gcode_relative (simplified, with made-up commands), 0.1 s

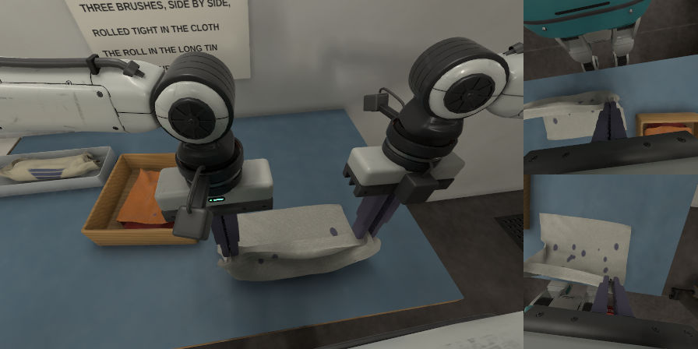R 300 -222 149, -10 4 -99, -5 -100 -3, 10. L 309 10 150, -9 1 -100, 4 100 0, 2. Base. Head -10 50. Camera 146 -14 519, 63 -11 -77, -18 -98 0

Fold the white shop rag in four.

T1 G91 G1 X8.0 Y-0.4 Z-1.9 A0.0 B-0.2 C0.0 S7.7
T2 G91 G1 X7.5 Y0.1 Z-1.9 A-0.1 B-0.5 C0.0 S3.7
